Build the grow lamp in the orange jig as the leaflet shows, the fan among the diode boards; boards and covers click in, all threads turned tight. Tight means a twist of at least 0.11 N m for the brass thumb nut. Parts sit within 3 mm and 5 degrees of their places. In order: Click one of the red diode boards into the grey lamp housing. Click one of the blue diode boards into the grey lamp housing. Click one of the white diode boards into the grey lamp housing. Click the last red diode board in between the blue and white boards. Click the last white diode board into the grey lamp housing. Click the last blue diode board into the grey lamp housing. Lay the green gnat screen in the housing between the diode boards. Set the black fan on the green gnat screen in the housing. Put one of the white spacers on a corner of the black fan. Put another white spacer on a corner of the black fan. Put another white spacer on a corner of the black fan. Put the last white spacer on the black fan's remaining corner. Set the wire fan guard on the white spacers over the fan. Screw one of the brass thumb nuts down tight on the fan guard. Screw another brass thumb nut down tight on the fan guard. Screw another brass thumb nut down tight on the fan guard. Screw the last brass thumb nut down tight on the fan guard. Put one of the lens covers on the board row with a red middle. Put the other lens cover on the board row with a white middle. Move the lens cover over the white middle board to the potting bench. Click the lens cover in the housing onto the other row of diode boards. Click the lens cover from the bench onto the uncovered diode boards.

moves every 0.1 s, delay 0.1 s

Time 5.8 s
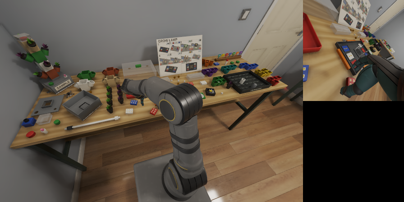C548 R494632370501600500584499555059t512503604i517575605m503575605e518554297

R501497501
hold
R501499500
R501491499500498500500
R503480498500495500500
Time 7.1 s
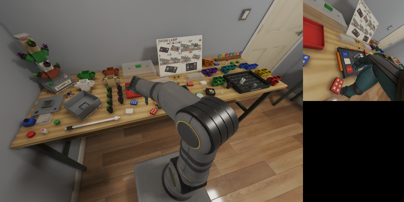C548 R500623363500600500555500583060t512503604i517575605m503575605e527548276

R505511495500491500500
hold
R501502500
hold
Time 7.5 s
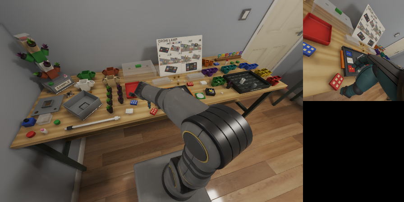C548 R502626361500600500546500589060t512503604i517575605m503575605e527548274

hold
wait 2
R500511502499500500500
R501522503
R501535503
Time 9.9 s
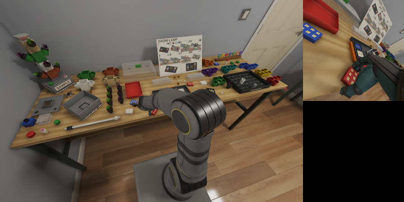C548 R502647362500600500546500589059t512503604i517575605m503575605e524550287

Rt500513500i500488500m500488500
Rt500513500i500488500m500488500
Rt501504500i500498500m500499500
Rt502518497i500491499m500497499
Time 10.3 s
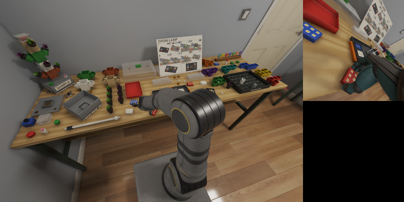C548 R502648363500600500546500589043t512511605i517566606m503566606e524550287

Rt503533490i500482495m500492497
Rt504539486i499475493m500488496
Rt503537487m500487497
R500497500t503538485i499472492m501484496
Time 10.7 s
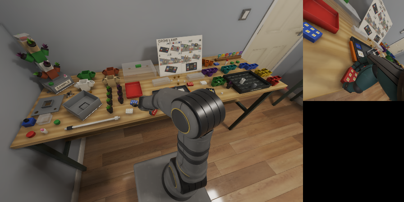C548 R502648362500600500546500589040t513514604i517567605m503567605e524550287

R500485500
R501469500m501485496
R502452502500501501500
R504443504500504500500
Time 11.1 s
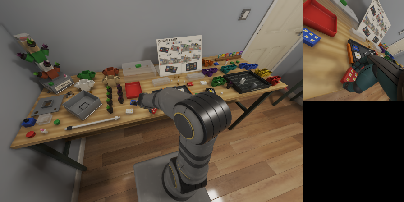C548 R502638362500600500546500589040t513514604i517566605m503567605e526549281

R509446509500510500500
R514457514500516500500
R517475518500521500500
R518489520500522500500
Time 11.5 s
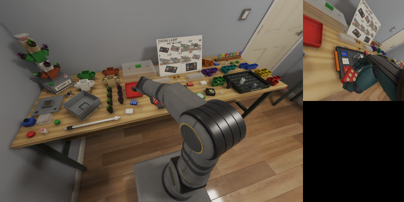C548 R506623366500600500558500581040t513515604i517566605m503567605e527548277

R518497520500523500500
R519500520500523500500
R519500519500523499500
R518501519500522499500
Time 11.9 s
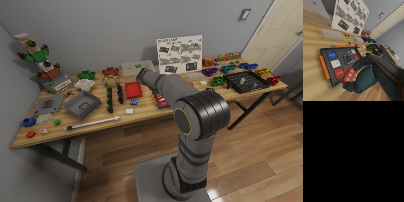C548 R513621374499600500581501558040t513515604i517566605m503567605e525550288

R518503519500522500500
R518509519500522500500
R515526517500519500500
R512541513500514500500
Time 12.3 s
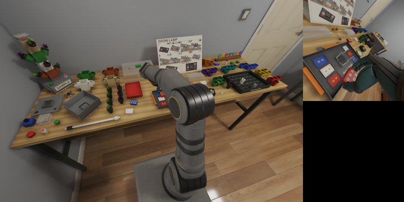C548 R519625380500600499594501534040t513515604i517566605m503567605e523555299

R507545508500508500500
R504537503
R501522501
R500509500
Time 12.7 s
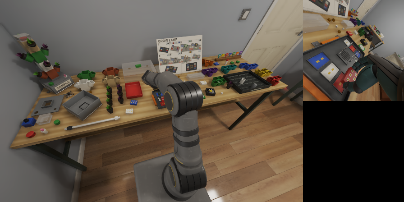C548 R521639382500600499596500527040t513515604i517566605m503567605e522559306

hold
hold
hold
R500503499t503543481i500469490m500483495
R500508499t504544480i500468490m500482495
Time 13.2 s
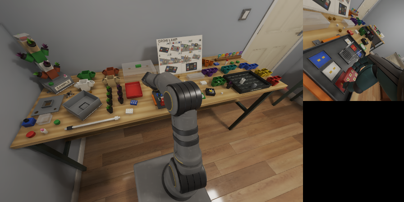C548 R521640382500600500596501527039t512515604i516566605m503567605e522559306

R500512499i501468489
R500512500t505544479
R500510500
R501509500i495471490
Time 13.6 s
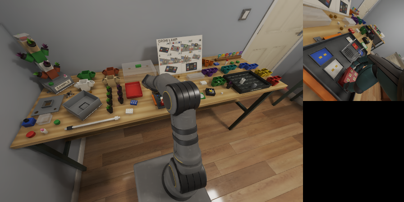C548 R521644382500600499596501527039t508514604i524563605m505567605e521560308

R501506500t508542483i493476493m499484495
R501504500t509538486i493479494m499485496
R500503501t510535489i496481495m499486497
R500503500t509532490i498481495m499488497
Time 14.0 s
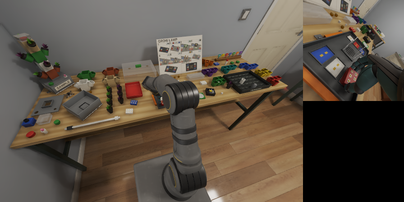C548 R521646382500600499596500527040t509513604i519565605m504567605e521560308

R500506500
R500511500t507531490
R500515501t508542482i498472491m500484495
R500518501t508545480i498470490m500482495
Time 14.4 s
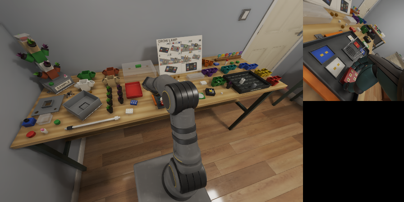C548 R521647382499600500596501527040t513514604i518566605m503566605e521561309

R500516500t505545480i499470490m500484496
Rt506546479i500470490
Rm501484496
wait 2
R500509500
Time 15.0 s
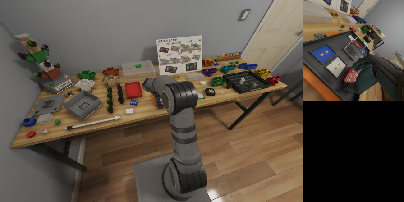C547 R521647383500600501596500527039t512514604i518565605m503566604e520561310

R500504500
R500500500
R500498500
R500497500
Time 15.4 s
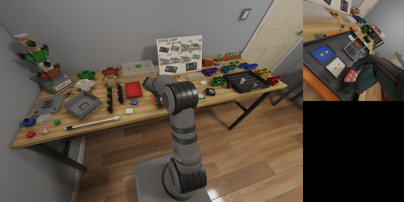C548 R521647382500600500596501527039t512514604i518565605m503566605e521561309

hold
hold
hold
R500500501t504536487i499476494m500487497e503500502
Rt501513498i500492499m500496499e503501502
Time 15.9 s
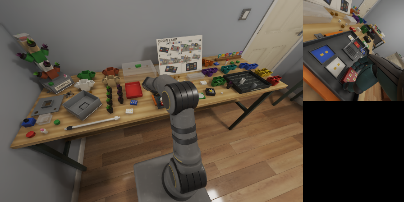C548 R521647382500600499596501527039t512514604i518565605m503566605e521561309

Rt500499500i500501500m500501500
R500498500t500499500
Rt500498500i500502500m500502500
R500496500t500498500i500502500m500502500
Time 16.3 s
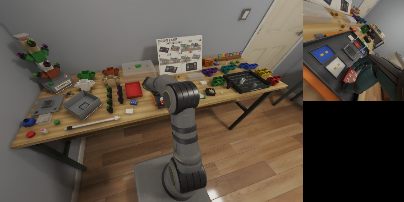C548 R521646382500600499596501527044t512511604i518568605m503568605e521561309

R501486500t500494500i500505500m500505500
R501474500t500490500i500511500m500511500
R501460501t500492500i500509500m500509500
R500451503t501496500i500504500m500504500
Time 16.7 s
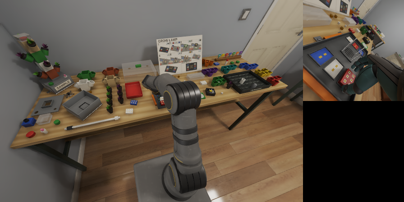C548 R521640382500600500596501527058t512505604i518575605m503575605e522558306

R499448512502500501500i500499500m500499500
R498451522505500501500i500498500
R497463536508501502500m500498500
R495475545510501502500
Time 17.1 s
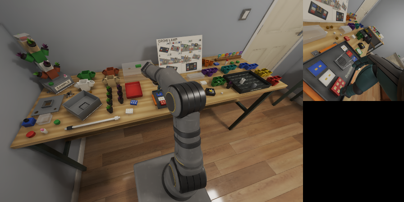C548 R521624386499600502596501527062t513502604i518576605m503577605e523557304

R494488553512500503500
R494495555513500503500
R495500555513500503500
R495501553512500503500
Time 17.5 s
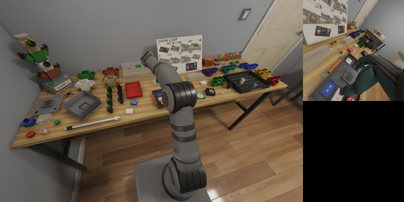C548 R518617407495598517596500526061t513502604i518576605m503576605e520567316

R495501546511500503500
R496501536509500502500
R498501522
hold
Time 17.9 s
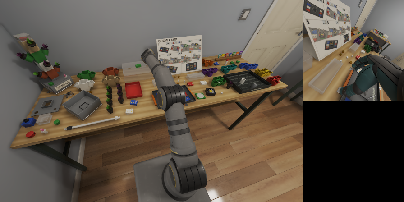C548 R516617423492595529597500526061t513502604i518576605m503576605e517579325

hold
R500499500
hold
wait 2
B501497500
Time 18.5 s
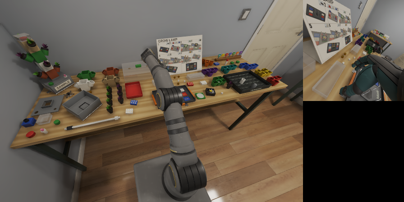C548 R516617424492595530597500526061t513502604i518576605m503576605e517579325

B502491500
B504484500
B506478500
B508472500
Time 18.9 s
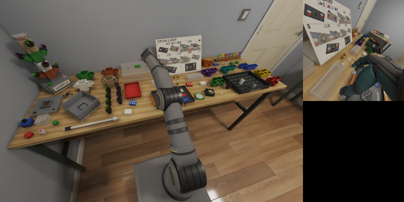C548 R516617424492595530597500526061t513502604i518576605m503576605e519579326

B510466500
B511460500
B512455500
B514450500
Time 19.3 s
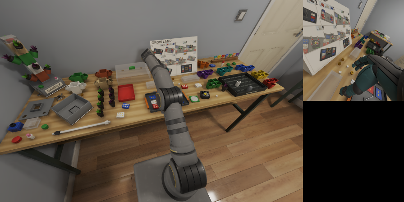C548 R516617424492595530597500526061t513502604i518576605m503576605e520579327

R501500500 B515445500
B516441500
B517438500
B518435500
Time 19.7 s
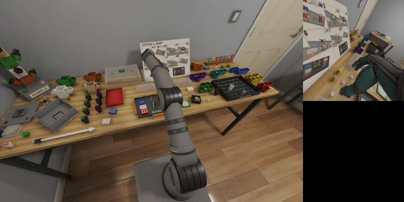C548 R516617424492595530597500526061t513502604i518576605m503576605e517579325

B519432500
B519430500
B520428500
B520428500
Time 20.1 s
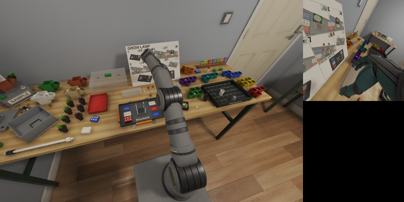C548 R516617424492595530597500526061t513502604i518576605m503576605e521579327

B520428500
B519428500
B519428500
B519430500
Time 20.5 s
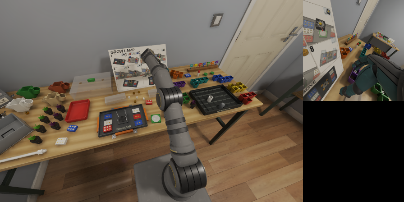C548 R516617424492595530597500526061t513502604i518576605m503576605e521579327

B519433500
B518436500
B517438500
B516442500
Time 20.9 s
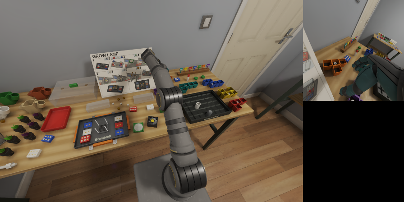C548 R516617424492595530597500526061t513502604i518576605m503576605e520579327

B515446500
B513451500
B512456500
B510462499
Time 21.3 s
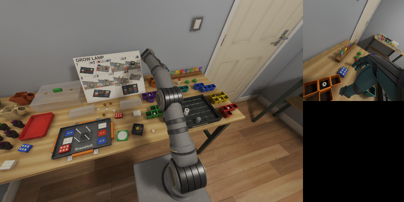C548 R516618424492595530596500526061t513502604i518576605m503576605e519579326

B509467500
B507473500
B506480500
B504486500
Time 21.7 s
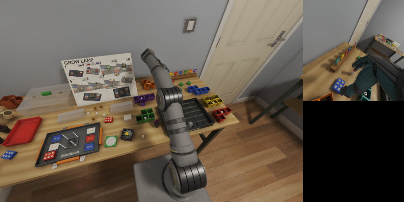C548 R516618424492595530596500526061t513502604i518576605m503576605e517579325

B502493500
hold
hold
hold
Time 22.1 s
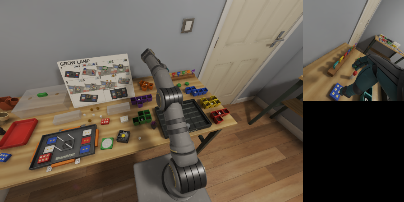C548 R516617424492595530596500526061t513502604i518576605m503576605e517579325

hold
R502514500
R503530500500499500500
R504547500
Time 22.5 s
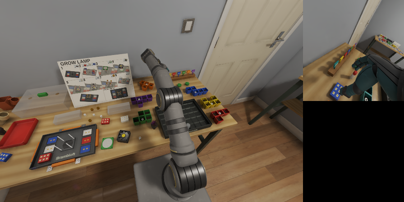C548 R516618424492595530597500526061t513502604i518576605m503576605e517579325

R504555500
R502554499
R501548499
R500535500
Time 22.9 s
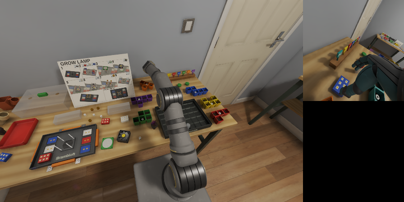C548 R517639424492595530596500527061t513502604i518576605m503576605e517581326

R500524500
R500512500
hold
hold
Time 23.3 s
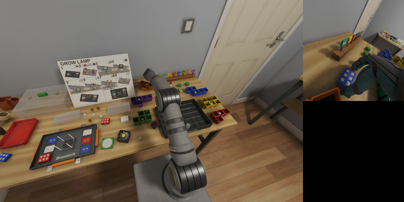C548 R517648424492595530596500527061t513502604i518576605m503576605e516583327

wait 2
R501500500500499501500t500503500i500497500m500497500
R501501500t500509500i500492500m500492500
Rt500512500i500488500m500488500
Rt500512500i500488500m500488500
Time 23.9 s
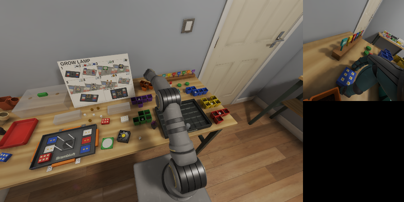C548 R517648424491595530596500528052t513507604i518571605m503571605e517583327

Rt500503500i500496500m500496500
Rt500511499i500495499m500498499
Rt501527494i499486497m500494498
Rt503540486i499477493m500488496
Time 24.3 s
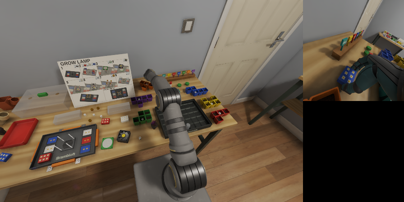C548 R517648424491595530596500528042t513511605i518566605m503566605e517582327

Ri499476493
R500497499t504539485i500473492m501484495
R500484499
R500469499
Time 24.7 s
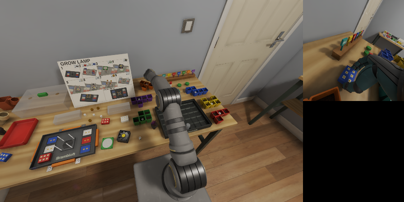C548 R517647424491595530596500528040t513514604i518565605m504566605e517582327

R499452499500499500500
R496444496500496500500
R489445490500490500500
R483455484500484500500
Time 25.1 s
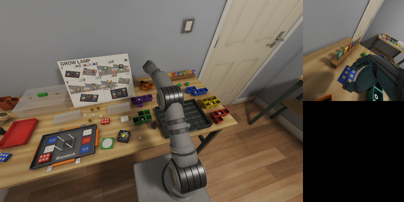C548 R516628422489595530594500533040t513514604i519565605m504566605e518575322

R477472479500480500500e510467473
R475487476500478500500
R474496475500478500500
R474499475500478500500
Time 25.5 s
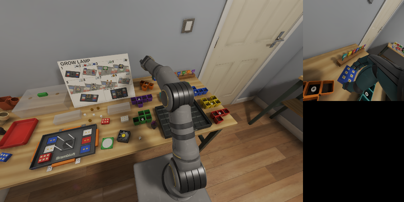C548 R508621415483595527584500554040t513514604i519565605m504566605e520565315

R474500475499478500500
R474500475499477500500
R474500474499477500500
R473499474500477501500t505539485i498473492
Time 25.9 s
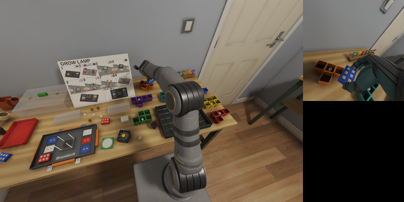C548 R496621404476595520563500578040t513514604i519565605m504566605e523557303

R473499474500478501500
R473499474500478500500
R473500473499478500500
R473500473499477500500
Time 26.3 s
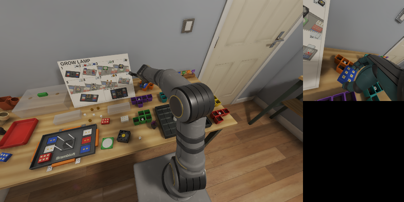C548 R486621394471595512539500592040t514514605i517565605m504566605e525553296

R473500473500477500500
R473500473500477500500
R473499473500478500500
R472499472499478500500
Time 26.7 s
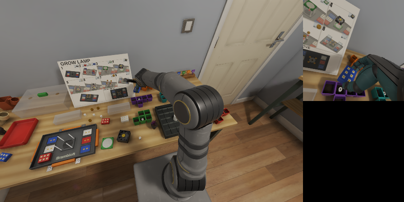C548 R476621384469595503511500599040t514514605i517565605m504566605e526551291

R472499472500478500500
R472500471499477500500
R473500471500477501500
R473500471499477501500
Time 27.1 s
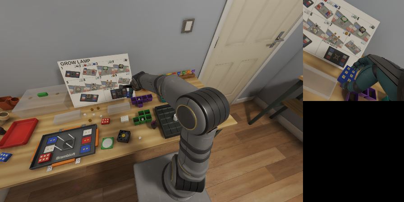C548 R465621373470595494482500598040t514514605i517565605m504566605e527550289

R473500471500477500500
R473500470500477500500
R473500470500477500500e506501505
R473499470500477500500
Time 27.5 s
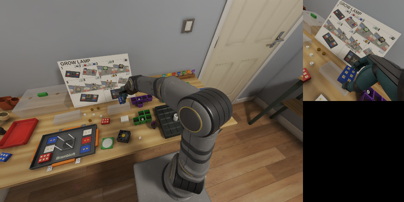C548 R455621361473595486455500589040t514514605i517565605m504566605e529550288

R473499470500477500500
R473499469500477500500
R474500469499478500500
R474500469499478500500
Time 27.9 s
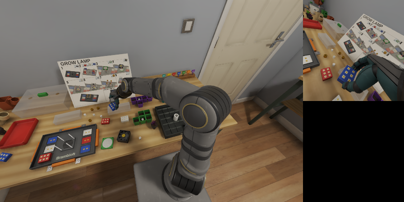C548 R447621351477595480434500575040t514514605i517565605m504566605e530551291

R474500469499478500500
R475499469500477500500
R475499468500477501500
R476500468500477501500
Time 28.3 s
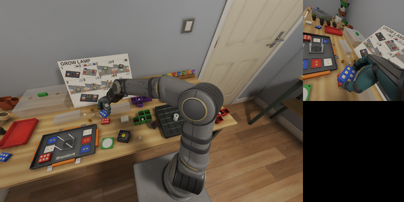C548 R436621338485595474413500550040t514514605i517565605m504566605e530554298

R476500468500478500500
R476500469500478500500
R476500468500478500500
R477500468499477500500t502539485m500485496
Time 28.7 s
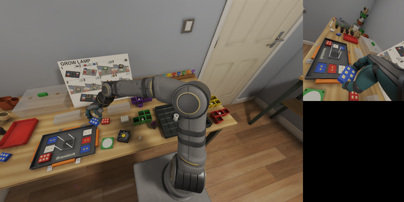C548 R427621325493595471403500524040t514514605i517565605m504566605e526558305

R477499468499477500500
R478500468499478500500
R478503468500478500500
R479510469500478501500
